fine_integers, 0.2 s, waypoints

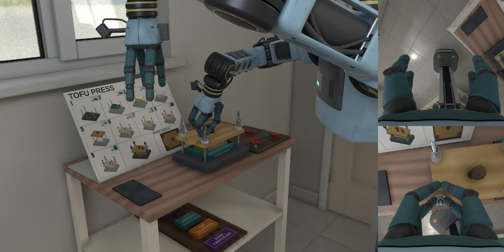R 416 -281 136, 28 -28 -92, -71 -71 0, 0, tips 19 -7 130, 19 7 130, -19 13 132, -19 -14 131. L 495 87 347, 0 0 -100, 0 -100 0, 112, tips 19 66 131, 19 -66 131, -19 -66 131, -19 66 131. Base. Camera 335 778 489, 11 -95 -31, -99 -10 -3
41645,-28075,13630,27128,-11265,5557,0,1870,-685,13032,1857,653,13019,-1857,1280,13166,-1857,-1443,13118,49507,8661,34685,-31400,3,30,11170,1857,6610,13104,1857,-6607,13105,-1857,-6607,13105,-1857,6614,13102,0,0,0

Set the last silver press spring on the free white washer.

41703,-28053,13517,27139,-11256,5548,989,1869,-1585,13132,1857,1553,13119,-1857,1580,13066,-1857,-1643,13118,49502,8658,34686,-31390,3,23,11170,1857,6610,13105,1857,-6607,13105,-1857,-6607,13105,-1857,6614,13102,3,3,-2
